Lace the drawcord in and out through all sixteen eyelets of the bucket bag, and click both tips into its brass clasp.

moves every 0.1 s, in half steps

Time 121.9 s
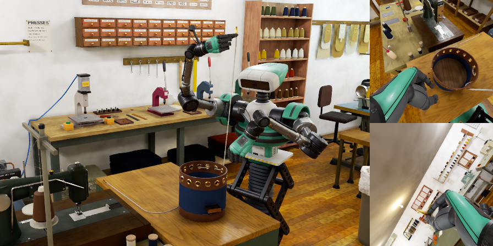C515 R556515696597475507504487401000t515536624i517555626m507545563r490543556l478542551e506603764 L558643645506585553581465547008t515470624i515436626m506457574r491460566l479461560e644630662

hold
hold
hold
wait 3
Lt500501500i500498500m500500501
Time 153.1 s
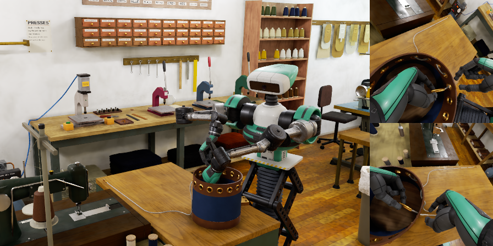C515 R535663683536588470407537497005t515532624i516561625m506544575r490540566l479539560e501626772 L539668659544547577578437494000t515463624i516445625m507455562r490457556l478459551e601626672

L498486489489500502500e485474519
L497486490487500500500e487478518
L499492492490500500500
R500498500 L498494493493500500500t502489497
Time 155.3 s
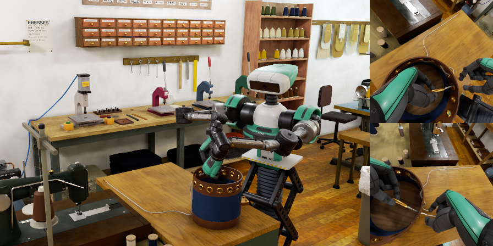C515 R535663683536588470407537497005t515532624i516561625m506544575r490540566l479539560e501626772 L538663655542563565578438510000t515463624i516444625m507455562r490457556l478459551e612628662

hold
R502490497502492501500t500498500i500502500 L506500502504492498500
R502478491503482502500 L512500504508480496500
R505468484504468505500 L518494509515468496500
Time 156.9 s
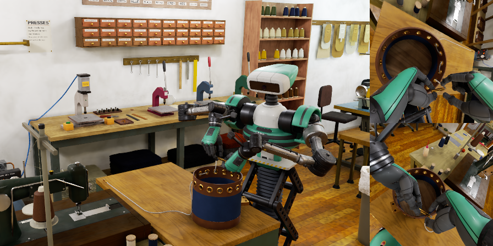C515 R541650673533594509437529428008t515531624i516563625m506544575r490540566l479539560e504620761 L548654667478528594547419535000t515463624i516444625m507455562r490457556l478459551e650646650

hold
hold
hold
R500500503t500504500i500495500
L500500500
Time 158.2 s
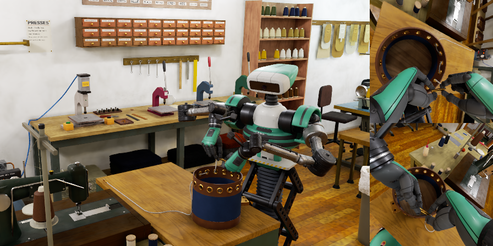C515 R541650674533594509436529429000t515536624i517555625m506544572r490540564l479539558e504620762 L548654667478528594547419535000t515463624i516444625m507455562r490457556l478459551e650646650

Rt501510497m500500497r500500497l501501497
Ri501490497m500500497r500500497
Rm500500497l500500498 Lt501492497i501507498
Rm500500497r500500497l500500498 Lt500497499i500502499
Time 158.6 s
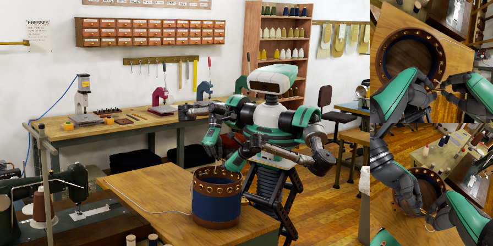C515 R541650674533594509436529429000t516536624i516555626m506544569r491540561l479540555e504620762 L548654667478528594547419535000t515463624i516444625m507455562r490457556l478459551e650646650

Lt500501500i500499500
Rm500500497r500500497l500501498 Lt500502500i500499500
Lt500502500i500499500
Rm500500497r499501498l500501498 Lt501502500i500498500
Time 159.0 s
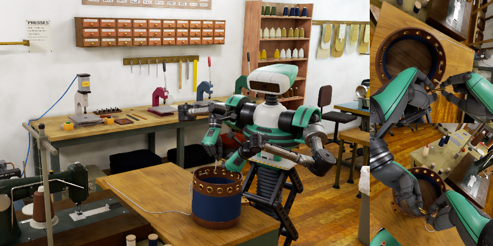C515 R541650674533594509436529429000t515536624i516555626m506544566r491540558l479540553e504620762 L548654667478528594547419535002t515465624i516442625m507455562r490457556l478459551e650646650

Lt500504500i499496500
Rm500501497 Lt500503500
Rr500501499l500501499 Lm500500502r500501502l500501501
Lt500501500i500498500m500500504r500502504l500501503
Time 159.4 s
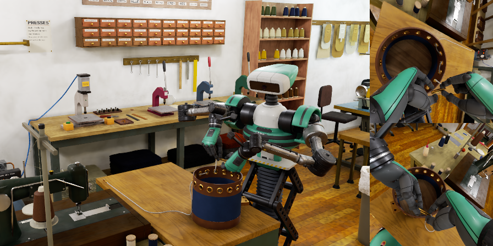C515 R541650674533594509436529429000t515536624i516555626m506545563r490541557l478541551e504620762 L548654667478528594547419535007t515468624i515438625m507455563r490458557l478459551e650646650

Lt500501500m500502508
Rr500502499 Lm500501504r500501506l501501506
L501498498m500503505r500501505l501500504
L502496487m500501504r500500504
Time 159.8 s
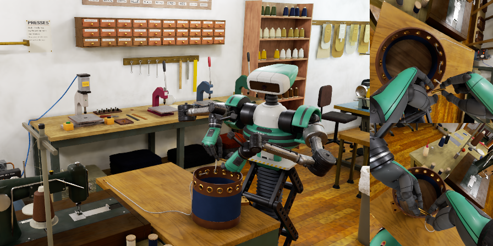C515 R541650674533594509436529429000t515536624i516555626m506545563r490543556l478542551e504620762 L548654666478528594547419535007t515469624i516437625m507457570r490459563l479460557e650646650

L507492475r500500502l500500502
L509488469r500500502
R500500500500496500500 L510488470501498498500m499499502
R500500493501482498500e501496498 L514486488510494497500r500500502l500500501
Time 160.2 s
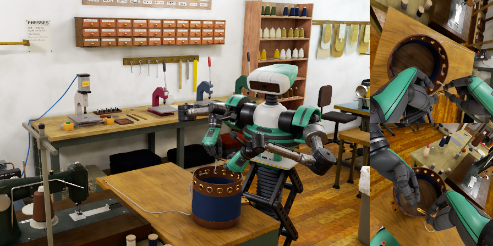C515 R541650673533594510438530427000t515536624i516555626m506545563r490543556l478542551e504620762 L550651660477527594546418534007t515469624i516437625m506457573r490460565l478460559e650645649

R500500487502468497500 L521484509518488499500
R500504483504456495500 L530484523526484499500l501501501
R501512478505448494500 L535488527531480499500
R501514478503446492500 L537492528534478498500
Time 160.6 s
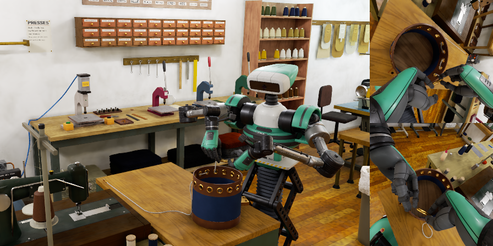C515 R541652670531592524467534412000t515536624i516555626m506545563r490543556l478542551e506621759 L556648665465508593542412523008t515469624i516437625m506457574r490459566l479461560e659648650

R503514480500444493500 L537498531533478500500
R503512482499444494500 L535504534534476501500
R504514485498444493500 L532508534536474499500e580512520
R502516487496444492500 L525516529537474501500e577508524
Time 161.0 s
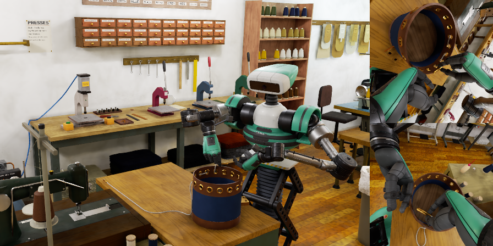C515 R541655667524591535507535406000t515536624i516555626m506545563r490543556l478542551e509625753 L562648672448486584538408508008t515469624i516437625m506457574r490459566l479461560e675652654

R503518490495444494500 L519526527537472501500
R503518490492446494500 L509532524536472502500
R503518490492446494500 L500540523536472502500
R503518492490444493500e519506475 L491546518538472503500
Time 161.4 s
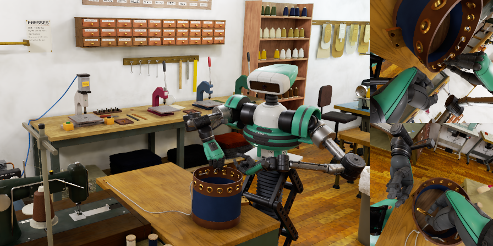C515 R541659664513591538546529416000t515536624i516555626m506545563r490543556l478542551e513629747 L563655676433465565540409491008t515469624i516437625m506457574r490459566l479461560e688654660

R503518492489444494500 L485550514538470506500
R503520492489446494500 L479552511538470506500
R505522494488446493500 L478552513538470506500
R506522495488446493500 L477552510535470507500
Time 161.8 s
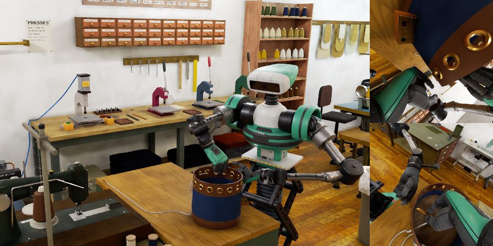C515 R542663663504594535573521435000t515536624i516555626m506545563r490543556l478542551e518630741 L559664677424449540546414478008t515469624i516437625m506457574r490459566l479461560e690663667

R507520498488450493500 L477550510534472505500
R506514499491462496500 L481540508528478503500
R503510500492474497500 L487526508520484503500
R503506500496486499500
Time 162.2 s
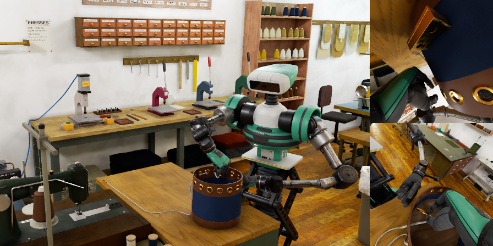C515 R543667662498596528590513459000t515536624i516555626m506545563r490543556l478542551e521632737 L554672678422440515554422469008t515469624i516437625m506457574r490459566l479461560e689674677

L499502502
L500500500500500500500
hold
hold
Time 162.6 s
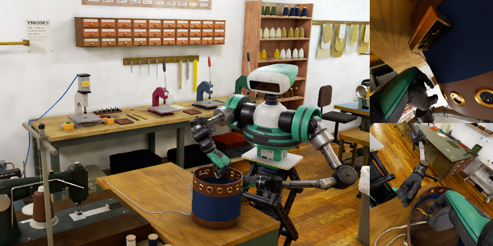C515 R543667662498596527591514460000t515536624i516555626m506545563r490543556l478542551e522632737 L554672678422440514554422469008t515469624i516437625m506457574r490459566l479461560e689674677

R504498508499502502500 L497498498499498502500
R510496517496506502500 L494496495499496502500
R512498524 L492496497
R514498528 L492494497
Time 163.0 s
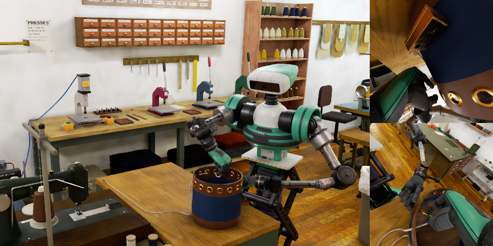C515 R545666665497597526589514457000t515536624i516555626m506545563r490543556l478542551e518634741 L553672677422439513555422470008t515469624i516437625m506457574r490459566l479461560e688675677

R515500529e480504523 L492494497
R513500525 L492496497
R509498514
hold
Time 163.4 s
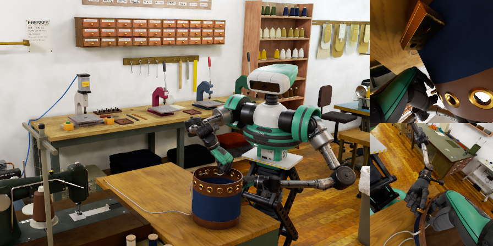C515 R547666670497597526589514457000t515536624i516555626m506545563r490543556l478542551e515635745 L552671677422439513555422470008t515469624i516437625m506457574r490459566l479461560e687675676

L500498500
R500500500
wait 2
Lt500496500i500504500
hold
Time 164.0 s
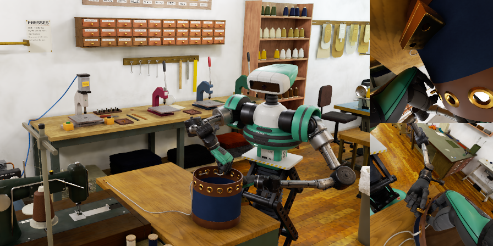C515 R547666670497597526589514457000t515536624i516555626m506545563r490543556l478542551e515635745 L552671677422439513555422470007t515469624i516438625m506457574r490459566l479461560e687675676

Li500504500
Lt500496500i500505500
Rt503510497 L502498501
Lt500497500i501505500
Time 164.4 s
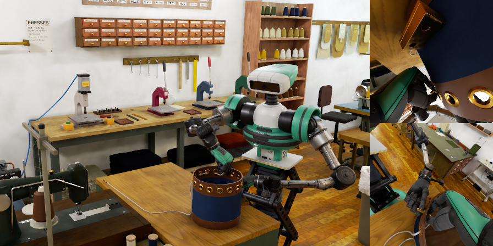C515 R547666670497597526589514457000t515536624i516555626m506545563r490543556l478542551e515635745 L552671677422439513555422470000t515465624i516443626m506457574r490459566l479461560e687675676

Lt500499499i500503499
L500500500t500494498i501507497m500500499r500500498l500500499
Lt501489496i502511495m500500497r500500497l500500497
Lt501488496l501500497
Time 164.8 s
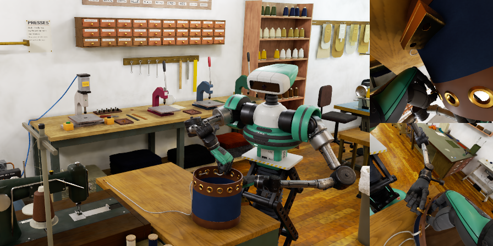C515 R547666670497597526589514457000t516536624i516555626m506545563r490543556l478542551e515635745 L552671677422439513555422470000t515464624i516445625m506456573r490459565l479461559e687675676

Lm500500497r500500497
Lm500500497r500500497l501499497
Lm500500497
Lm500500497r500500497
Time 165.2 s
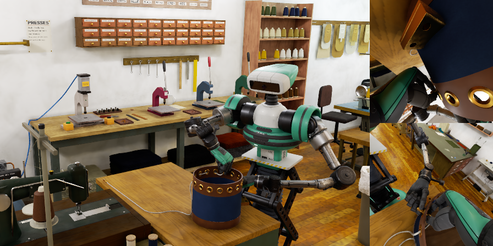C515 R547666670497597526589514457000t516536624i516555626m506545563r490543556l478542551e515635745 L552671677422439513555422470000t515463624i516444625m506456569r490460561l479460555e687675676

Lm500500497r500500497l500500498
hold
Lm500500497r500499497l500500498
hold
Lm500500497l500499499
hold
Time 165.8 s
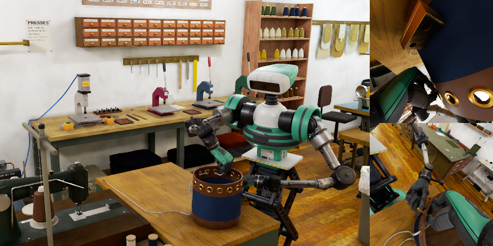C515 R547666670497597526589514457000t516536624i516555626m506545563r490543556l478542551e515635745 L552671677422439513555422470000t515463624i516444625m506456565r491459557l479460552e687675676

Lm500499498r499499499l500499499
Rt501506498i501495498
Rt500501500i500499500
Rt500499500i500501500
Rt500498500i500501500
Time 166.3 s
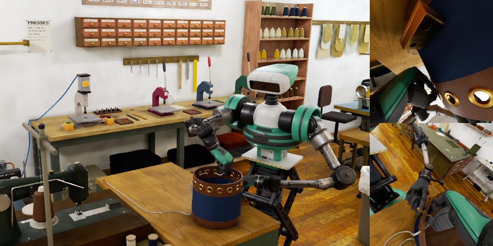C515 R547666670497597526589514457001t516535624i516556626m506545563r490543556l478542551e515635745 L552671677422439513555422470000t515463624i516444625m506455563r490458556l478459551e687675676

Rt501498500i500502500
Rt501497500i500503500
Rt500497500i499504500
Rt500499500i500502500
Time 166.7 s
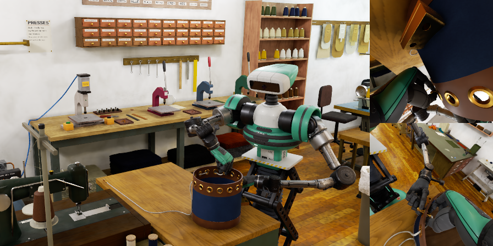C515 R547666670497597526589514457005t516532624i516559626m506545563r490543556l478542551e515635745 L552671677422439513555422470000t515463624i516444625m506455563r490458556l478459551e687675676

Ri499503500m500499504r500498504l500499503
Rt499501500
Rm500499508r500498507l501498506
Rm500500503
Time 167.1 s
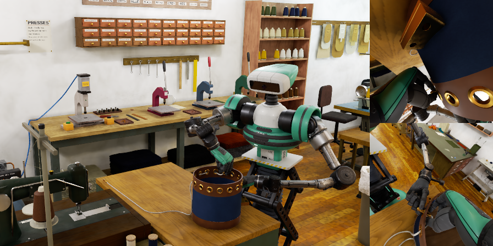C515 R547666670497597526589514457006t515532624i515562626m506544568r490541561l478540555e515635745 L552671677422439513555422470000t515463624i516444625m506455563r490458556l478459551e687675676

R498498499m500500502l500500503 L502498504
R498494496m500500502r500500502l500500502 L508498513
R498490493r500500502l500500502 L513500520
R499490492r500500502 L515500524
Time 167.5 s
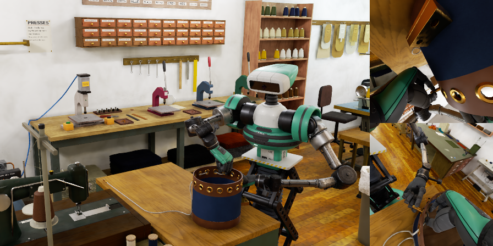C515 R547665669497597526589514457006t515532624i515562626m506544571r490541565l478540558e515634745 L554671680422439513555422470000t515463624i516444625m506455563r490458556l478459551e688674677

R499490492m500500502r500500502 L515496524
R498488493m500500502 L514494521
R498486493m500500502 L513492520
R499486494m500500502l500499501 L511496521
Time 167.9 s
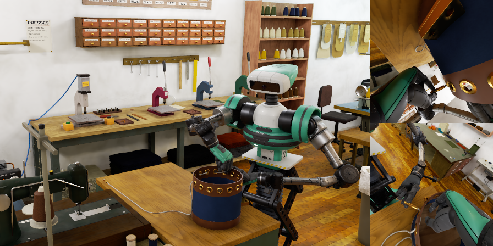C515 R546663667498597526589514457006t515532624i515562626m506544573r490541566l479540559e516633743 L557670684422439513555422470000t515463624i516444625m506455563r490458556l478459551e692673678

R501488496 L508498516
L504500508
L500500503
hold
hold
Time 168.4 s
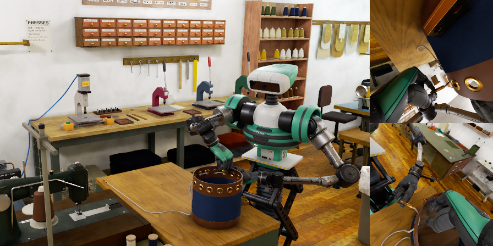C515 R546662667497597526589514457005t515532624i515562626m506544574r490541566l478539560e517632742 L557670686422439513555422470000t515463624i516444625m506455563r490458556l478459551e693673679

Rt500498500i500502499 L506494515
L514486531
R500498503 L517480543498500499500
R500494503500496500500 L517476543496504499500
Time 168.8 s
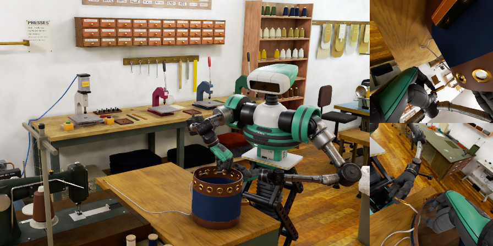C515 R546662667497597526589514457008t515531624i515563625m506544574r490541566l478539560e517632742 L560668691421440513555422471000t515463624i516444625m506455563r490458556l478459551e695671678

R505482506498486503500 L511474521484514501500
R509468512492474507500 L504472495472524504500
R511462516490466510500 L499470482464532505500
R512460517490464510500 L500466480461536505500
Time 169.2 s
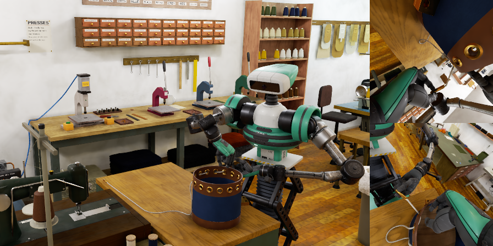C515 R547657669491597522594516469008t515531624i515563625m506544574r490541566l478539560e517629741 L561663694425442531553419475000t515463624i516444625m506455563r490458556l478459551e694665672

R512462517491462508500 L503466480459536504500
R512462517491462508500 L503466480459534504500t502489497r500499499l500499500e469474459
R511464516490462510500e501466496 L503464480459534504500
R511464516490460510500e498458503 L503464480461536505500
